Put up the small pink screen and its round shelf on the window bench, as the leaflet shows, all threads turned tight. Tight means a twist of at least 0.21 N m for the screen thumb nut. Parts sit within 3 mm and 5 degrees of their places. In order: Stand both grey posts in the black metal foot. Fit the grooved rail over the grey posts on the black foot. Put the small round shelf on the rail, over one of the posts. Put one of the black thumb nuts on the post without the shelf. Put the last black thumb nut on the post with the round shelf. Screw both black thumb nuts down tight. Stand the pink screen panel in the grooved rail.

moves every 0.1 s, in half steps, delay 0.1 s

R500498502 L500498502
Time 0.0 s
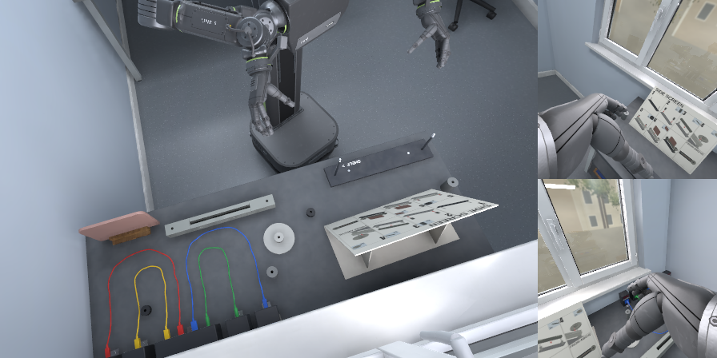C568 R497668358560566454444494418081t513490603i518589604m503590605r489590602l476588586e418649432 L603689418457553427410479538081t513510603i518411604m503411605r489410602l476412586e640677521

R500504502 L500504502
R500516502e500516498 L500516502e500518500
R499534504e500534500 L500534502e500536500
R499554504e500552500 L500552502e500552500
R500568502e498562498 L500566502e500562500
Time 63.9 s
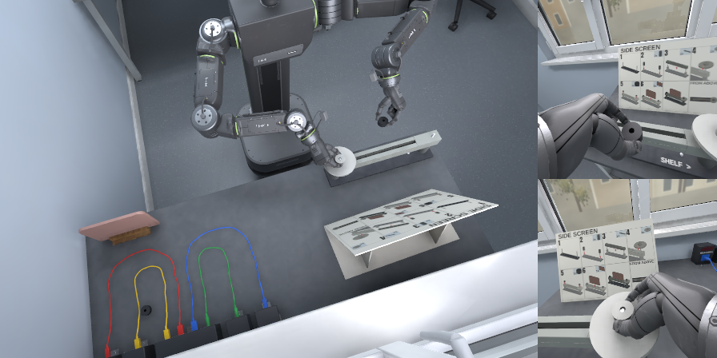C568 R544747365575566501502499400017t512518604i512558605m506538553r491536547l482535543e435725394 L582733393468586460422500562016t513481604i512444605m506462553r492464547l482465543e617699490

R498522502
R498526502e502512502
R498520502e500508502
R498512502e502502500
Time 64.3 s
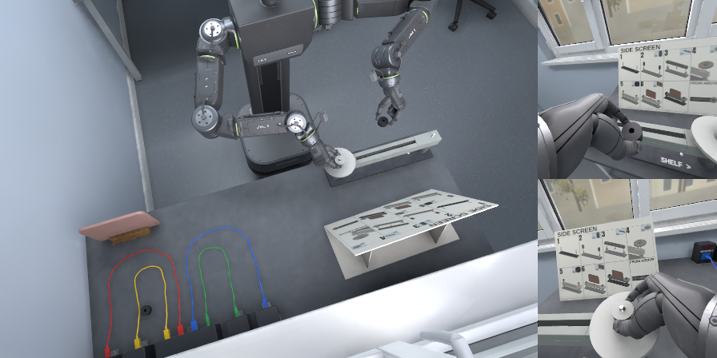C568 R544750365575566501502499400017t512518604i512558605m506538553r491536547l482535543e435727394 L582733393468586460422500562016t513481604i512444605m506462553r492464547l482465543e617699490

Rt500519495i503482495r500501500
hold
hold
hold
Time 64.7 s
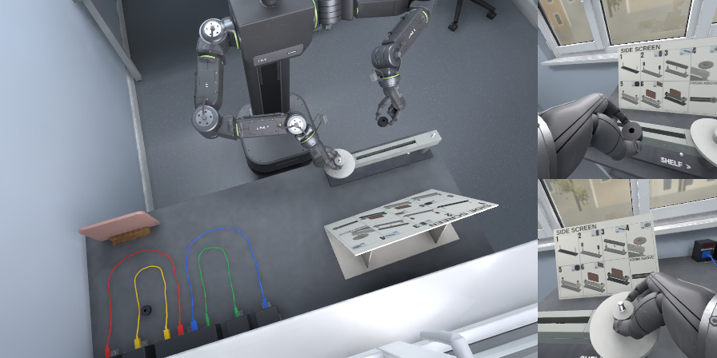C568 R545751365575566501502499400017t512519604i512558605m506538553r492536547l482535543e435727394 L582733393468586460422500562016t513481604i512444605m506462553r492464547l482465543e617699490

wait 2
Rt500510498i501490498
Rt499500500i500499500
Rt500499500i500501500
Rt500498500i500501500
Rt500498500i500502500
Rt500498500i500503500
Rt500492500i500508500m500499503r500498502l500499502
Rt500487500i500510500m500499506r500499503
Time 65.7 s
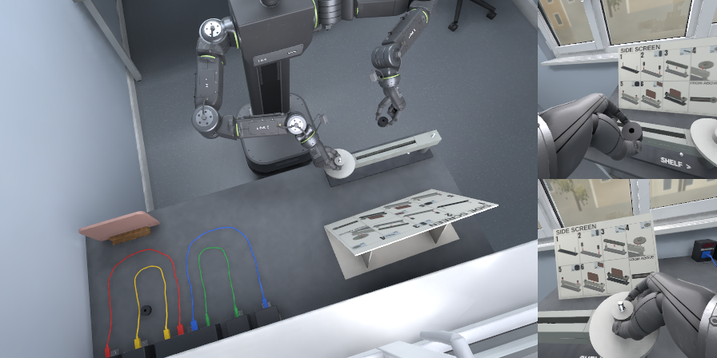C568 R544751365575566501502499400022t512516605i512562606m506538553r492536547l482535543e435727394 L582733393468586460422500562016t513481604i512444605m506462553r492464547l482465543e617699490

Rm500499506r500498505l501498505
Rt500496500m500500505r500499504l500500503
Rt501501500m500500504l500500503
Rt501503500r500500502
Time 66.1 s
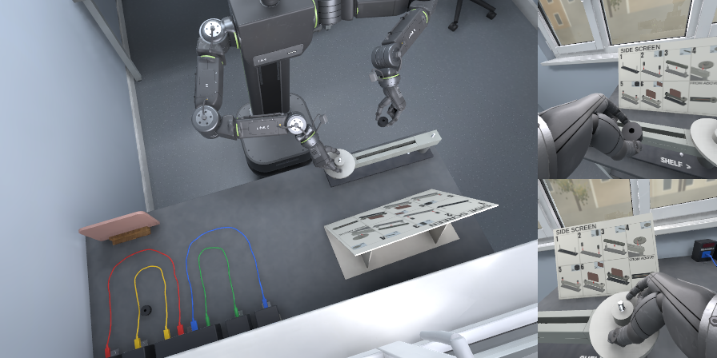C568 R544751365575566501502499400037t512504605i512571606m506537559r492534551l482533547e435727394 L582733393468586460422500562016t513481604i512444605m506462553r492464547l482465543e617699490

hold
Rt500501500r500500502l501500501
hold
hold
Rr500500501l500499501
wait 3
R491482502
R479456502
